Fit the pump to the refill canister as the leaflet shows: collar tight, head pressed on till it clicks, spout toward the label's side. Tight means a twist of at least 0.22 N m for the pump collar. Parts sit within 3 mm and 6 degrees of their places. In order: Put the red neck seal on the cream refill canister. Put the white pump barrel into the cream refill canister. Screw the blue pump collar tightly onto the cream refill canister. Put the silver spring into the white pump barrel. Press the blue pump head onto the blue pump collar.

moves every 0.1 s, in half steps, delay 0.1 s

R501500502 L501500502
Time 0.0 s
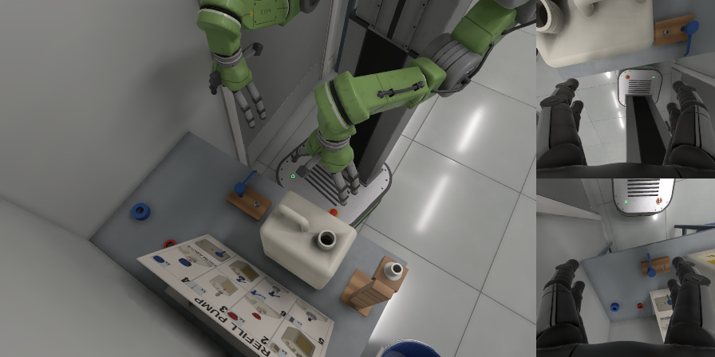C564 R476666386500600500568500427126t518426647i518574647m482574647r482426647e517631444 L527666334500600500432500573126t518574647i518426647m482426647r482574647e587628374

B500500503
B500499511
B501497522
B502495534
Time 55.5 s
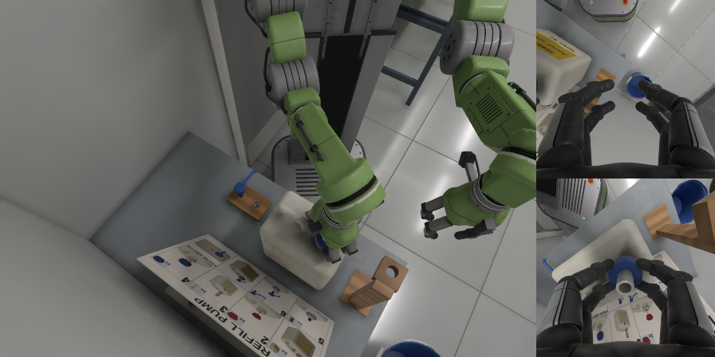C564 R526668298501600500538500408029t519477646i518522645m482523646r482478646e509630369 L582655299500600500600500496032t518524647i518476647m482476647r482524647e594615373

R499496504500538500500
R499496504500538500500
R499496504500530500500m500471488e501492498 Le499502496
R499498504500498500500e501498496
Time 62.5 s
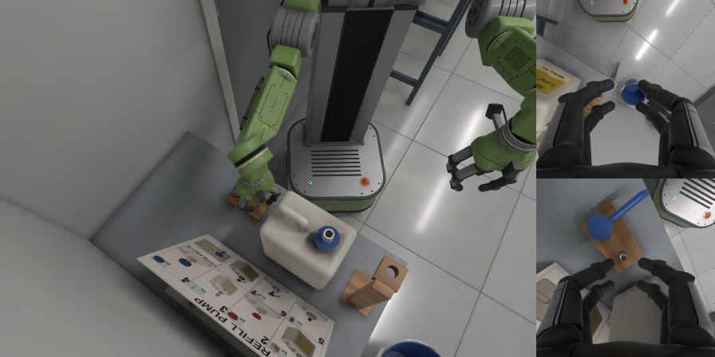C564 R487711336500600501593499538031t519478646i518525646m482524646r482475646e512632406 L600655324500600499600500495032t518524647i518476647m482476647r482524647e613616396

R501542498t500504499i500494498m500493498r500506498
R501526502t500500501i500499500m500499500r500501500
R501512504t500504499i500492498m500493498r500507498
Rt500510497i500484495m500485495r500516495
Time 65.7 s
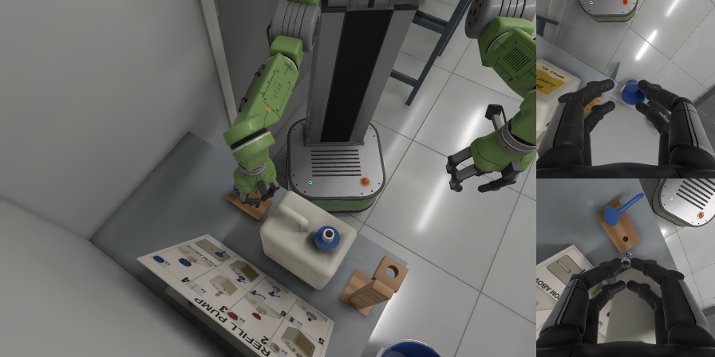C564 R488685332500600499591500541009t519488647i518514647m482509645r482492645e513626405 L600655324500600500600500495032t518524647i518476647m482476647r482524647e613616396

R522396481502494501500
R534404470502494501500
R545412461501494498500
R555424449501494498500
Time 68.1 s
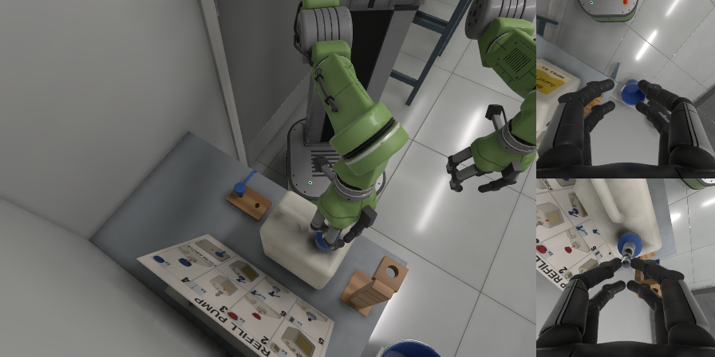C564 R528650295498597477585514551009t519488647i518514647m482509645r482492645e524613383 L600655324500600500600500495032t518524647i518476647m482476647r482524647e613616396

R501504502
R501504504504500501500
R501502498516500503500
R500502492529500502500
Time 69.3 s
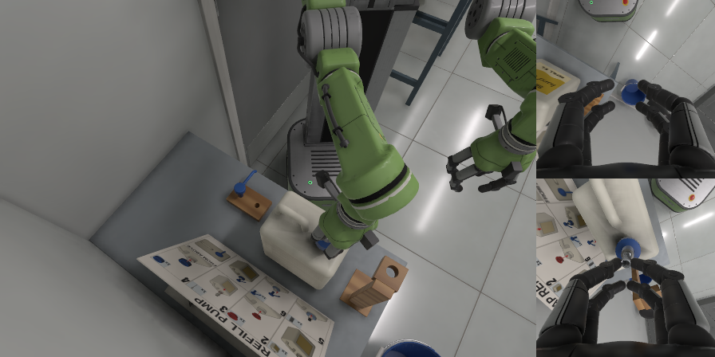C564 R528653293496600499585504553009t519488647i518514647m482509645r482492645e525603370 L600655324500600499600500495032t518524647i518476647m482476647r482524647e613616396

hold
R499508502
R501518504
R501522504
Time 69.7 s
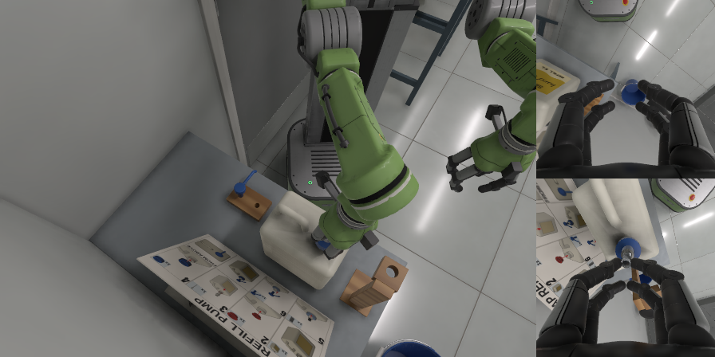C564 R529654293496600499584504553009t519488647i518514647m482509645r482492645e525604370 L600655323500600500600500495032t518524647i518476647m482476647r482524647e613616396

R499518504
R499510502
hold
hold
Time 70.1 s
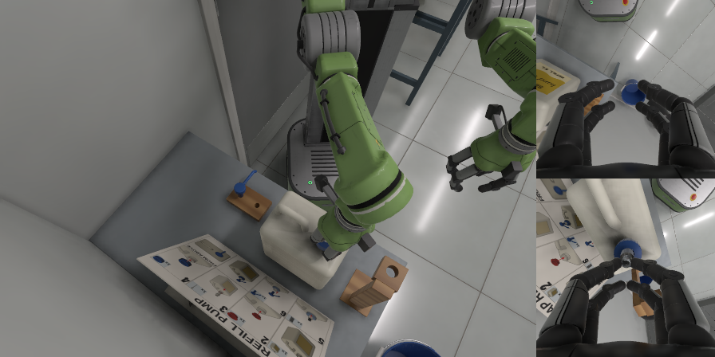C564 R528658293496600499584504553009t519488647i518514647m482509645r482492645e525606370 L600655324500600500600500495032t518524647i518476647m482476647r482524647e613616396

hold
hold
hold
R500498506
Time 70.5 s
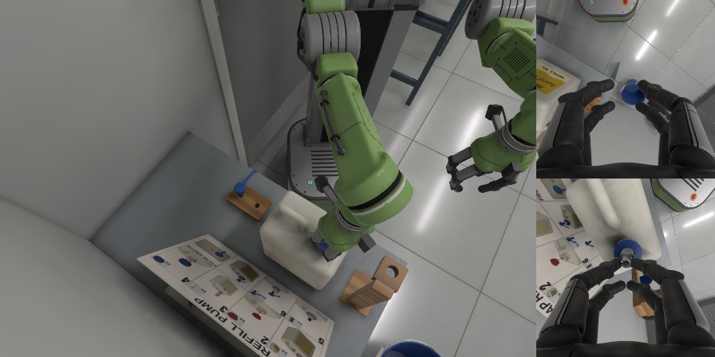C564 R529658293496600499584504553009t519488647i518514647m482509645r482492645e525606370 L600655323500600500600500495032t518524647i518476647m482476647r482524647e613616396

hold
hold
hold
Rt500502499i500497499
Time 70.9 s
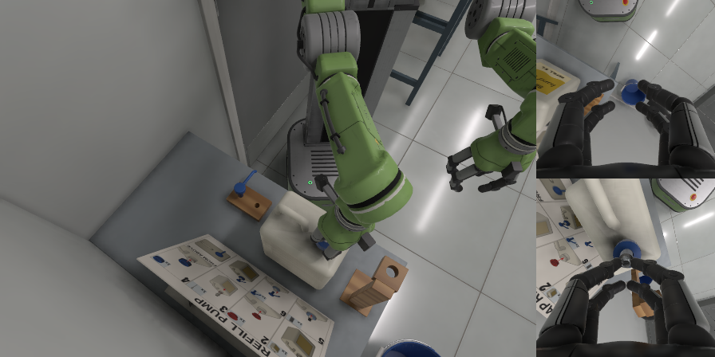C564 R529658293496600499585504553009t519488647i518514647m482509645r482492645e525606371 L600655323500600500600500495032t518524647i518476647m482476647r482524647e613616396

Rt500499500i500499500
Ri500501500m500501500r500499500
R499496502t500498500i500502500m500502500r500498500
R499484504t500498500i500503500m500503500r500497500
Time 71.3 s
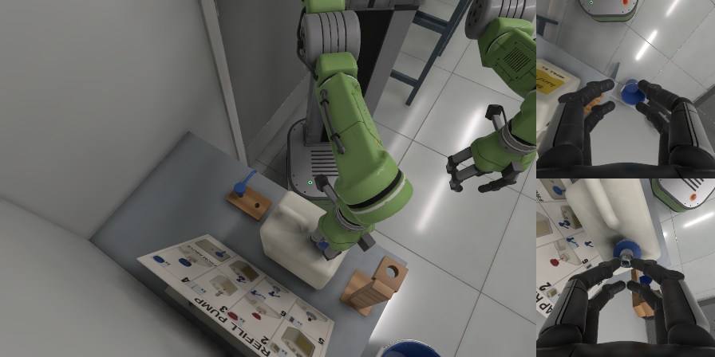C564 R529658293496600499584504553012t519487647i518515647m482509645r482492645e525606371 L600655323500600500600500495032t518524647i518476647m482476647r482524647e613616396

R496472507t500497500i500503500m500504500r500496500
R478466525500498500500t500492500i500508500m500510501r500490501
R458468544500496500500t500488499i500513500m500515501r500485501
R440480564500492500500i500510500m500513501r500486501
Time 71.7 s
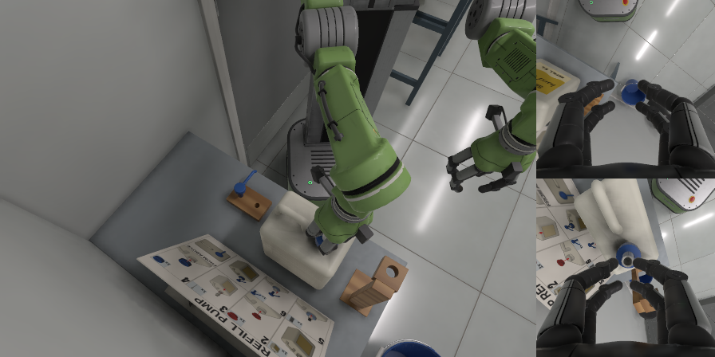C564 R526653296496600498584504554023t519481647i518520647m482516645r482485646e524605372 L600656323500600500600500495032t518524647i518476647m482476647r482524647e613616396

R428492575500488500500i500505500
R422502579502488501500
R422508579502486501500
R425522576501486502500
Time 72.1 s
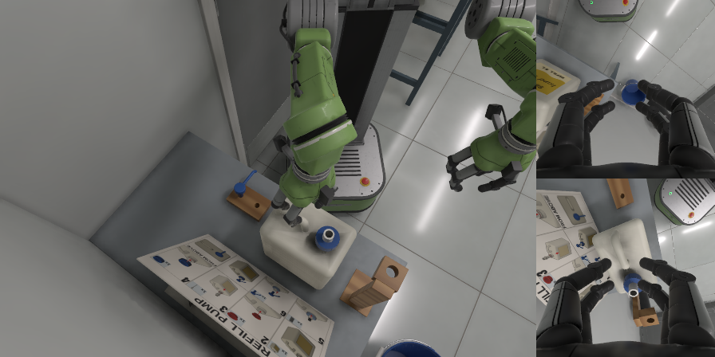C564 R511651312497600497579504561038t519473646i518527647m482526646r482474646e519608386 L599655324500600500600500495032t518524647i518476647m482476647r482524647e613616396

R428534575501486502500
R432548570502486501500
R437560565502488501500
R443572560499488502500
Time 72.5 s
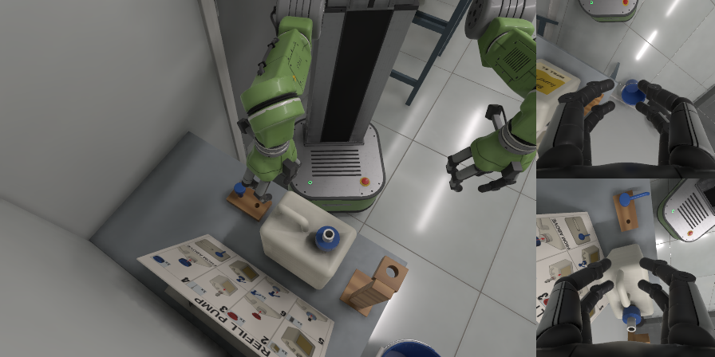C564 R494661328497600497572505569038t519473646i518527647m482526646r482473646e514616404 L600655324500600500600500495032t518524647i518476647m482476647r482524647e613616396

R448578556499488502500
R454584549499488502500
R457588546499488502500
R460590544499486502500
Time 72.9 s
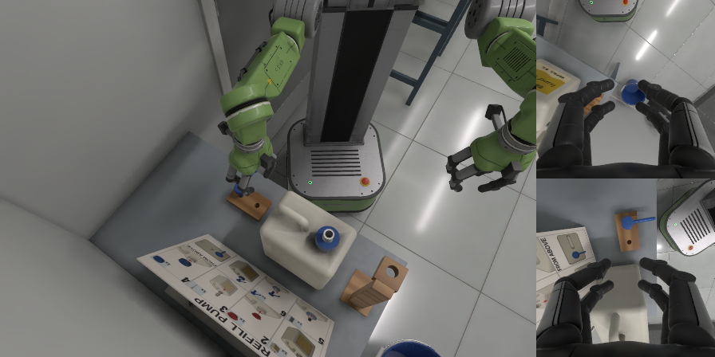C564 R485677338497600496566505575038t519473646i518527647m482526646r482473646e514622411 L599655324500600500600500495032t518524647i518476647m482476647r482524647e613616396

R462588543498488501500
R466582538498488501500
R470570533499490502500
R478552525499492502500
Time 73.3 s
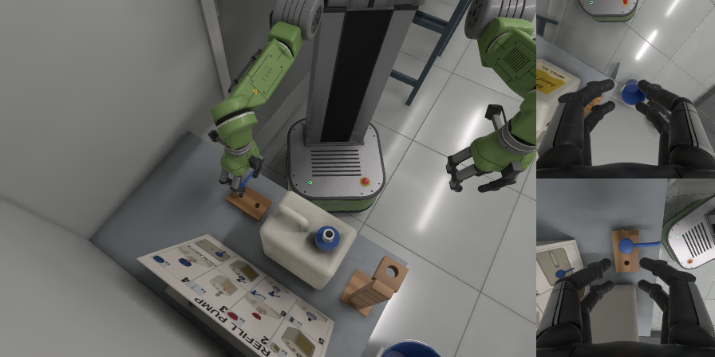C564 R477695346497600495559506581038t519473646i518527647m482526646r482473646e515628417 L599655324500600500600500495032t518524647i518476647m482476647r482524647e613616396

R487534517
R495516511
hold
R501498502
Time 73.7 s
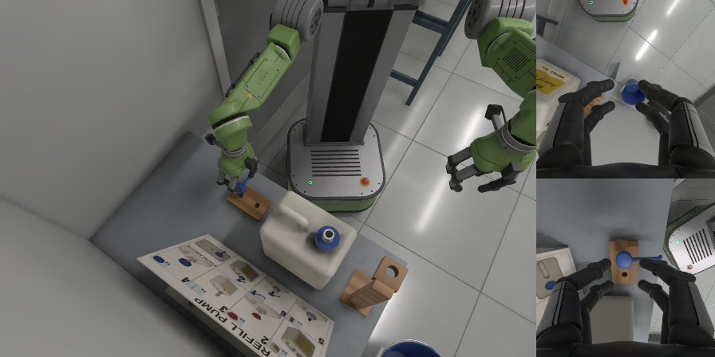C564 R475702349497600495557506582038t519473646i518527647m482526646r482473646e515630419 L599655323500600500600500495032t518524647i518476647m482476647r482524647e613616396

hold
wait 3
R500498500
hold
hold
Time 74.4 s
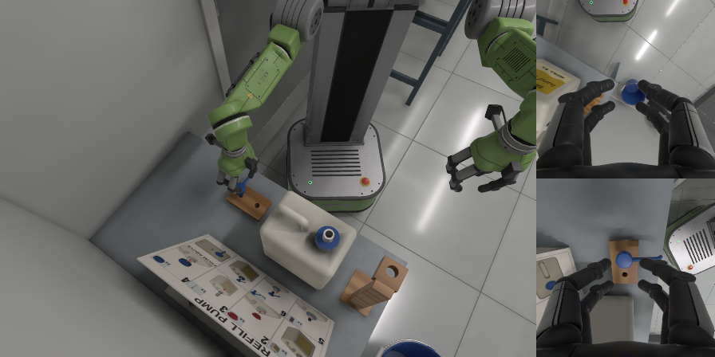C564 R474701349496600495557506582038t519473646i518527647m482526646r482473646e515630419 L599655323500600500600500495032t518524647i518476647m482476647r482524647e613616396

hold
R498514501i500498499
R496532501t500503499i500494498m500495499r500505499
R494548498t500502500i500497500m500499500r500502500
R494554498i500498500m500498500r500502500
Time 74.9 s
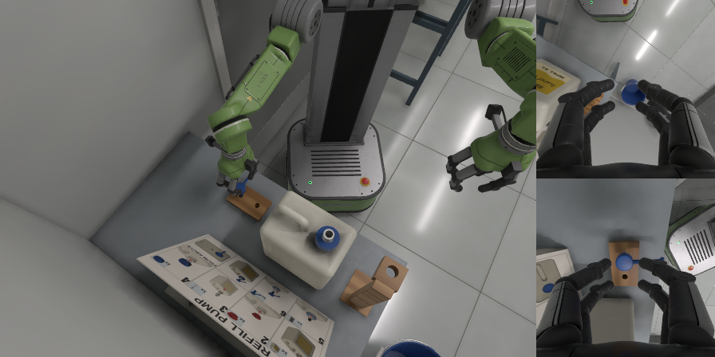C564 R474705349496600495557506582036t519474646i518526646m482526646r482474646e514631418 L600655324500600500600500495032t518524647i518476647m482476647r482524647e613616396

R496546499t500503500i500497500m500497500r500503500
R500530500t499500500i500500501m500500501r500500501
R501514502t500503499i500495499m500496499r500504499
Rt500500501i500501501m500501501r500499501
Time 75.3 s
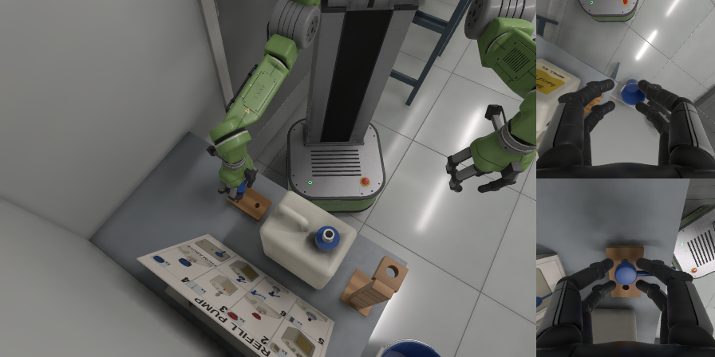C564 R473715348497600495557506582030t519476646i518522646m482523646r482477646e513633416 L599655323500600500600500495032t518524647i518476647m482476647r482524647e613616396

Ri500501500
Rt500499501r500498501
Rt500503500i500497500m500497500r500503500
Rt500508500i500491500m500491500r500509500
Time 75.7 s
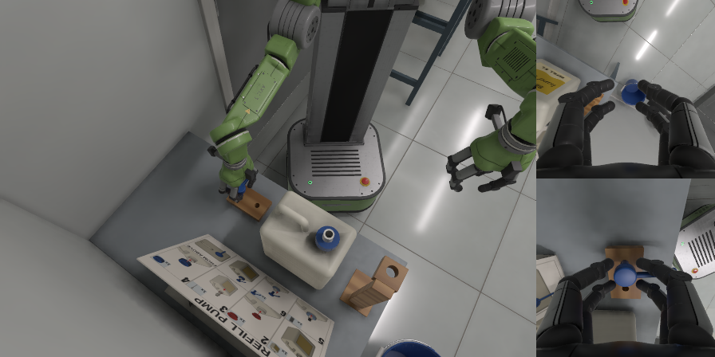C564 R473715348496600495557506582030t519476647i518523647m482524647r482477647e513633416 L600655324500600500600500495032t518524647i518476647m482476647r482524647e613616396

Rt500504499i500497499m500497499r500503499
Rt500505498i500493498m500492498r500508498
Rt500502500i500498500m500497500r500503500
Rt500503501i500497501m500496501r500504501
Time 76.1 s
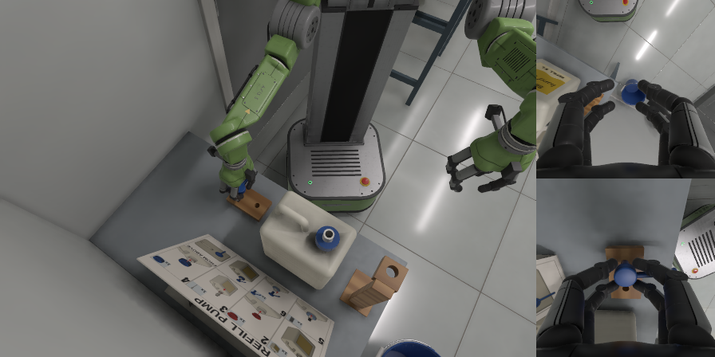C564 R473715348496600495557506582019t519482646i518517646m482518646r482482646e513633416 L599655323500600500600500495032t518524647i518476647m482476647r482524647e613616396

Rt500503501i500498501m500497501r500503501
Rt499500500i500500501m500499500r500501500
Rt500503498i500495498m500495497r500505497
Rt500506497i500491496m500490496r500510496
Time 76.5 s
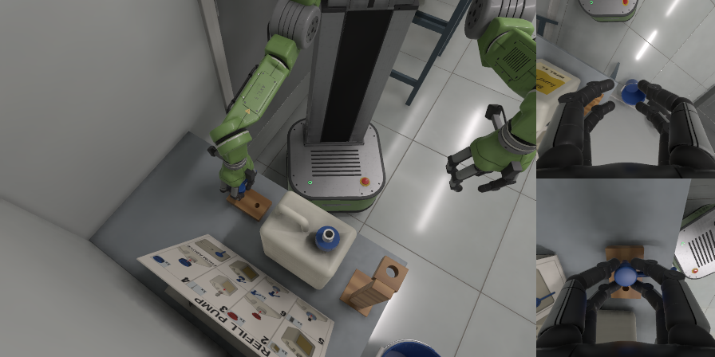C564 R473715348496600495557506582014t518485647i518515647m482514647r482486647e513633416 L600655324500600500600500495032t518524647i518476647m482476647r482524647e613616396

Rm500491496r500509496
Ri500492497
hold
Rm500493498
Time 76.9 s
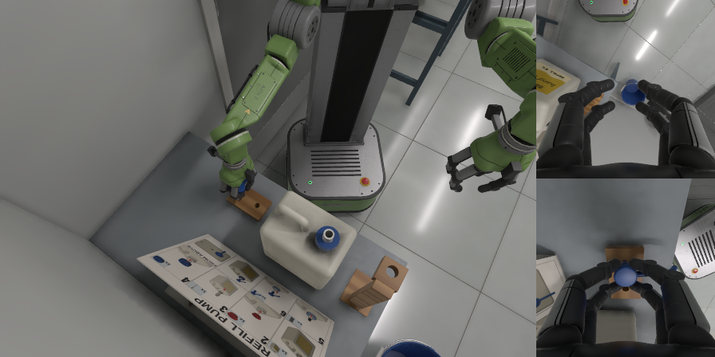C564 R473715348496600495557506582011t519487646i518513646m482512645r482488646e513633416 L599655323500600500600500495032t518524647i518476647m482476647r482524647e613616396

Ri500492497r500508497
R502496501
R502486501
R501470502e503490503
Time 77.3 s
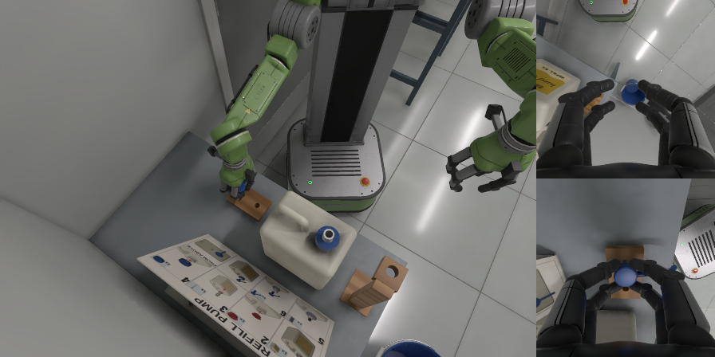C564 R473715348496600495557506582010t519487646i518513646m482512646r482488646e513633416 L599655324500600500600500495032t518524647i518476647m482476647r482524647e613616396

R503452503e504486507
R508438502
R522422496
R537410488
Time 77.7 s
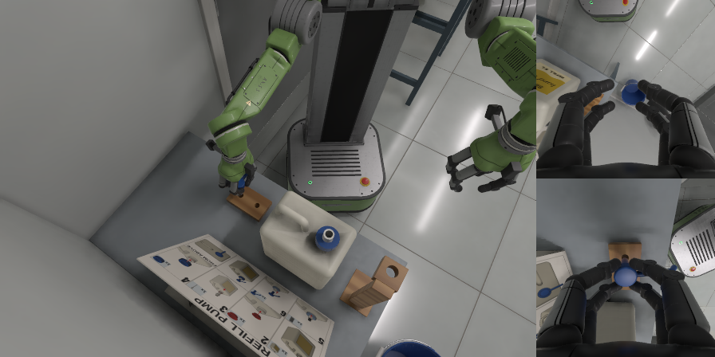C564 R474706348496600494557507582010t519487646i518513646m482512646r482488646e514631418 L599655323500600500600500495032t518524647i518476647m482476647r482524647e613616396

R547404481502500499500
R552406478
R554406474503500497500
R555408475
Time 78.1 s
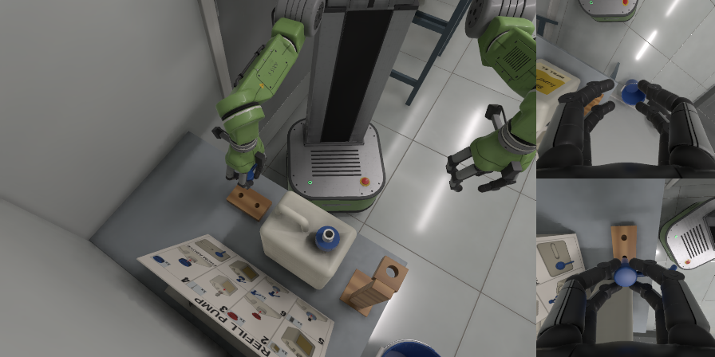C564 R484684344496600495557506582010t519487646i518513645m482512646r482488646e516625418 L600655324500600500600500495032t518524647i518476647m482476647r482524647e613616396

R555406475503500497500
R555408475
R557410469503500497500
R559414463
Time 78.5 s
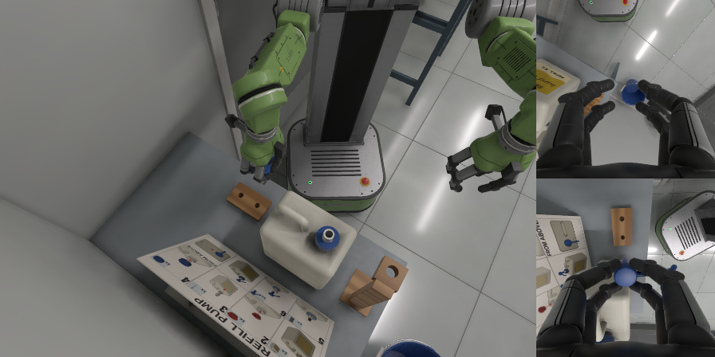C564 R494667339498600496557505582010t519487646i518513645m482512646r482488646e516620414 L599655323500600500600500495032t518524647i518476647m482476647r482524647e613616396

R560422453502500499500
R561430443502500499500
R562440433
R562450424502500499500
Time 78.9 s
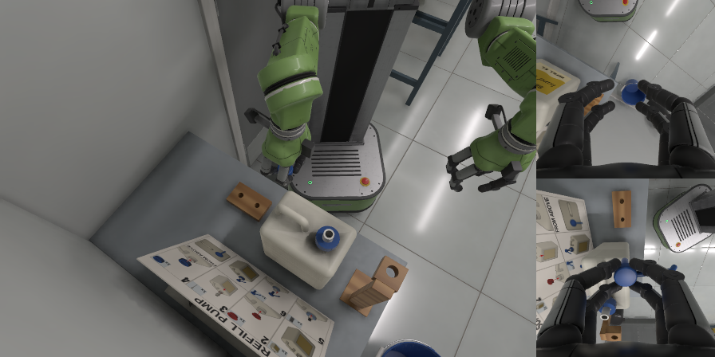C564 R507651329498600498557503582010t519487646i518513645m482512646r482488646e517611403 L600655324500600499600500495032t518524647i518476647m482476647r482524647e613616396

R562464418e517458413
R558472415501500498500e517464413
R551484419e517472420
R542492427
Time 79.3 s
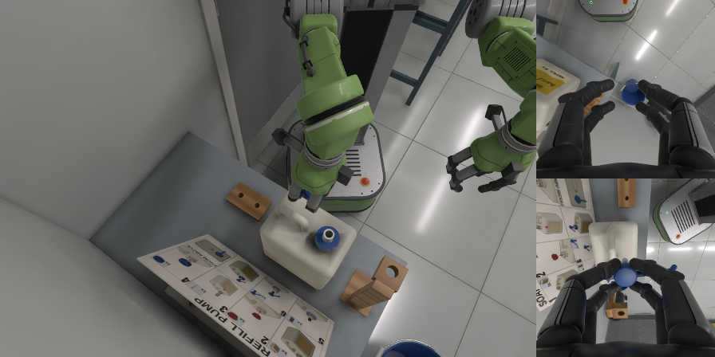C564 R520642309499600501557500582010t519487645i518513645m482512646r482488646e521600381 L600655323500600499600500495032t518524647i518476647m482476647r482524647e613616396

R530496446
R518496468
R508498488
hold
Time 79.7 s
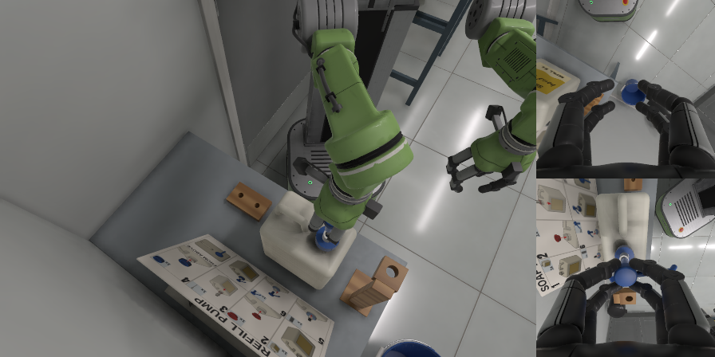C564 R526642298499600501557500582010t519487645i518513645m482512646r482488646e523598373 L600655323500600500600500495032t518524647i518476647m482476647r482524647e613616396

R499500502499500498500
R499500502
hold
R499500502
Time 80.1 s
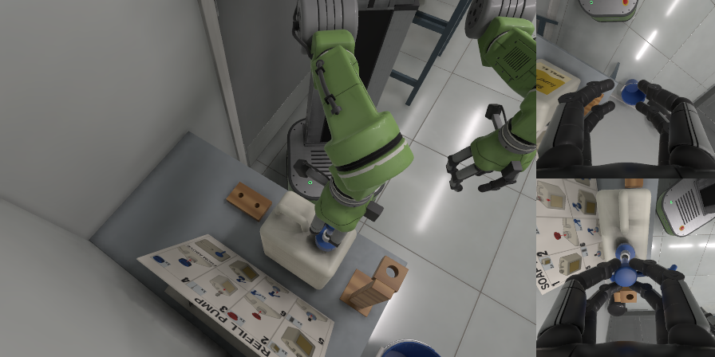C564 R526642298500600500557500582010t519487645i518513645m482512646r482488646e523598373 L600655324500600500600500495032t518524647i518476647m482476647r482524647e613616396

R499508502501508498500
R500516500503516497500
R500516500
R499512502
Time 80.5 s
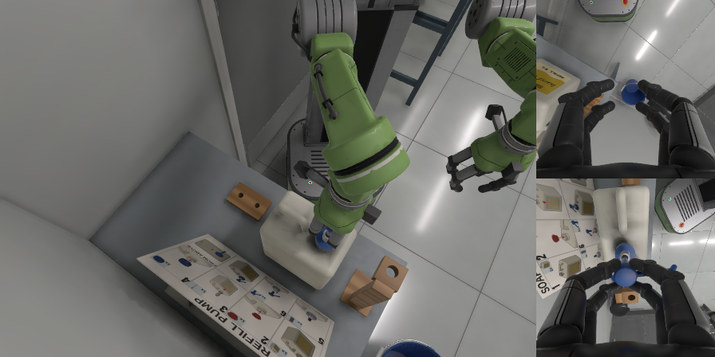C564 R526644298502600501562498579010t519487645i518513645m482512646r482488646e523599372 L600655323500600500600500495032t518524647i518476647m482476647r482524647e613616396

R499512504
R501510504
R501506504
hold
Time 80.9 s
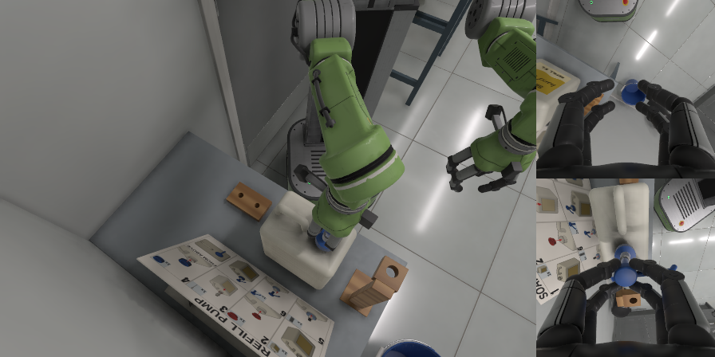C564 R526647297502600501563498578010t519487645i518513645m482512646r482488646e523601372 L600655323500600500600500495032t518524647i518476647m482476647r482524647e613616396

hold
hold
hold
R499508502
R499516502
